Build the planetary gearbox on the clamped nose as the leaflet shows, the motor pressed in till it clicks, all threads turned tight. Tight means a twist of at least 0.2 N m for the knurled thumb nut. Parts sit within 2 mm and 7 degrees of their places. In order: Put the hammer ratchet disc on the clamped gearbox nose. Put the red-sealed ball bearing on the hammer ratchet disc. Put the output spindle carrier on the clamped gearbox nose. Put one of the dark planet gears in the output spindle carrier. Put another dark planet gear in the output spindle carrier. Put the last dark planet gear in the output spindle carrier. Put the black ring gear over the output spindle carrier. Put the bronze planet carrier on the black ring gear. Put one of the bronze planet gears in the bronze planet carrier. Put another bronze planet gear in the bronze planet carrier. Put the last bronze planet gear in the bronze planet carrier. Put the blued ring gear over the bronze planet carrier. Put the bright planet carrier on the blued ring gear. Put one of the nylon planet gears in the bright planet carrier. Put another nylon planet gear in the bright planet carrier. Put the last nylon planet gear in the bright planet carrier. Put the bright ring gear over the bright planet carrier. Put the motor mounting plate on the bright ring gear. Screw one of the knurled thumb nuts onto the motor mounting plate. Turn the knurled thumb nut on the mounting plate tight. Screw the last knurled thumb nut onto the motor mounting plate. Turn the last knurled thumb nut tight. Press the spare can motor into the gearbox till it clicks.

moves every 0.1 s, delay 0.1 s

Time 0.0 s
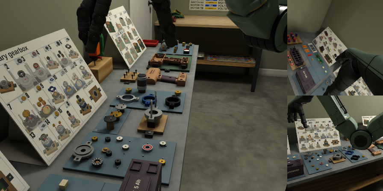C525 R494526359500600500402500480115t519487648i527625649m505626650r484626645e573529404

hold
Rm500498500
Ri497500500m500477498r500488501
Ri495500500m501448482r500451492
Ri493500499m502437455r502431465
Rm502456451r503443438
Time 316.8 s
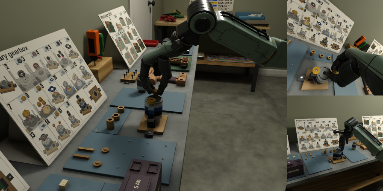C525 R509583440499600499426500567013t518541648i531570648m510576650r487552568e614555439

R502499504501513499500i498494497m497478489
R502500505
hold
hold
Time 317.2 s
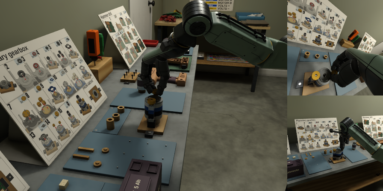C525 R509584441500600500436500577012t518542648i531572648m508574649r487552568e612554438

Rt504528489m500485494
Rt501511497i499496499m500495498
R501499503500501500500t499500500i500499500m500501500
Rt499500500i500501500
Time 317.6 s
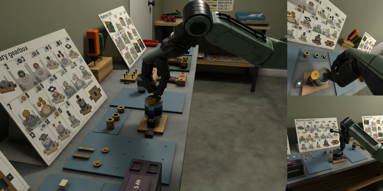C525 R510583441500600500436500577014t519540648i531573648m508574649r487552568e612554438

Rt499500500m500501500
Rt499500499i500501500m500501500
Rt499499499i500502500m500503500
Rt499498499i499503500
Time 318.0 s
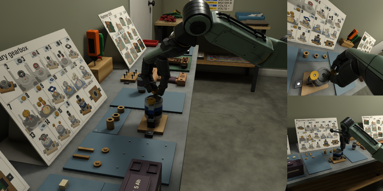C525 R510583441500600500436500577019t518538648i531576649m508575649r487552568e612554438

R500500501m500501500
hold
R500500500500499500500i500499500
R500500500500486500500t501498500i501500500m500501500r500498504
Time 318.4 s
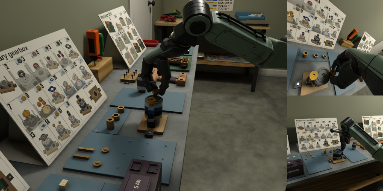C525 R510583442500600500436500577022t518536648i530578649m508577649r487552568e612554438

R500500500500471500500t501497501i500501501m500501501r500497507
R500499501500465500500i500501501m500502501r500497508
R500499501499466500500r500499507
R500500500499467501500t501500500
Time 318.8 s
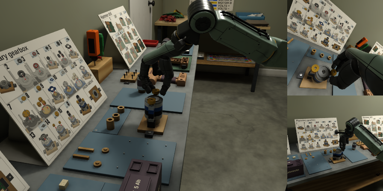C525 R510583442501600500411501545026t519533648i531579650m508579650r487548576e619555441

R499500499500470501500t501500500r500500503
R499500497500476501500
R499499496499483501500
R500500498499492500500i500501500
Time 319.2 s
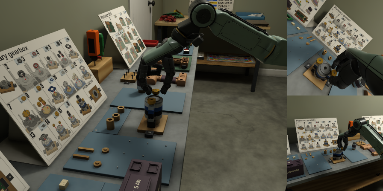C525 R509583441500600500400500506026t519533648i531579650m508579650r487548580e620555442

R500500499500498500500
hold
hold
Rt500502500i500501500m500497500
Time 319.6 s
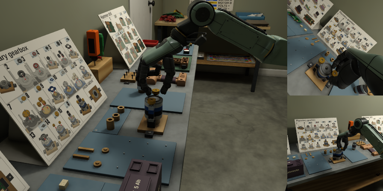C525 R509583440500600500400500501027t519533648i531580650m508579650r487548580e620555443

Rt500504500m500495500
Rt500504500
Rt500504500m501500500
Rt500502500i500499500m500498499
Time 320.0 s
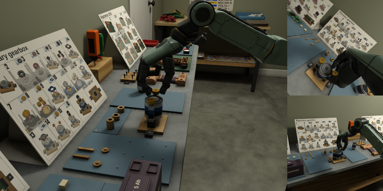C525 R509583440500600500400500501023t520537649i531581650m508576650r487548580e620555443

Rt501516495i499492498m500491496r500500498
Rt503529489i498486496m499484493r500500496
R500500500t504535484i498482494m499481491
R500500500500503500500t504534485r500500496
R499500500500510500500m499481492r500500497
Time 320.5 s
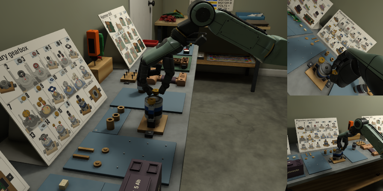C525 R510584441500600500400500504014t522541647i529574648m508574649r487548575e621555442

R498499498499516500500t501533486i499489497r500500497
R498499499500519500500m499482492r500501497
R498499500500519500500
R498499501500519500500t504533485i499491497m499481491r500501497
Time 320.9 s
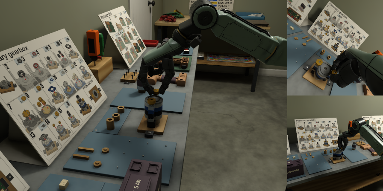C525 R510584441500600500404500529013t518541647i530572648m508575650r487549571e620555442

R498499502500519500500
R499499502500520500500t507534485i498492497m499480491r500501497
R499499502500520500500
R499499503500520500500
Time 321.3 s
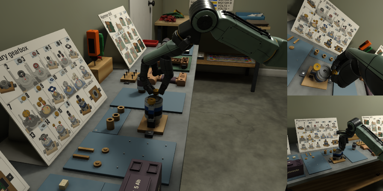C525 R509583440500600499416500555014t515541647i531571648m510576650r487550568e617555440

R500500504501520499500t510534485i498493497m497478489r500501499
R501500504501520499500
R501499503500517500500
R499499502500510500500t509534485i498488496m500485493
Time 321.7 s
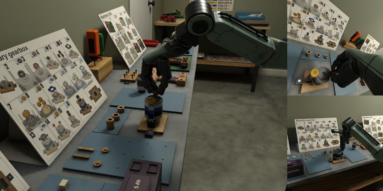C525 R510584441500600500434500575012t517542647i531575649m507570648r487551567e613554439

hold
hold
Rt505521493i498492498m500492497
Rt501504499i499499499m499498499
Rt500499500i500501500m499500500
